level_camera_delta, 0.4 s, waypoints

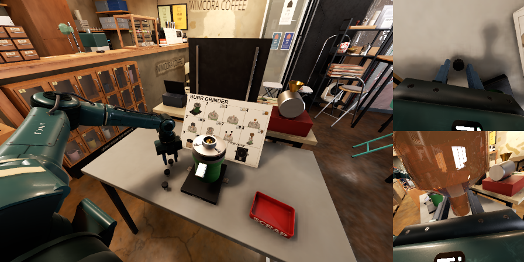R 515 255 226, -60 -1 80, 80 0 60, 42. L -123 495 468, -1 100 0, 92 1 39, 39. Base. Head 29 35. Camera 531, 0 57 82, 100 0 0

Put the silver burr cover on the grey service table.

R500499500500500500490 L503375501500548501529 E500500
